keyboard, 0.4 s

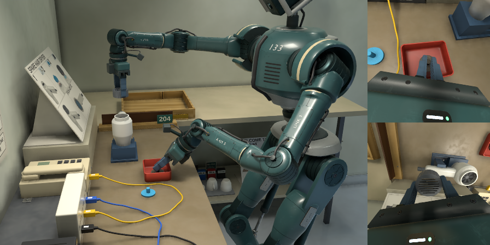R -249 402 1452, -1 100 0, 47 0 -88, 57. L -91 593 1181, -70 70 14, 20 1 98, 11. Base. Camera 623, 0 34 94, 100 0 0

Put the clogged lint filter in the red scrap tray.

R> x10 L> f1 z11
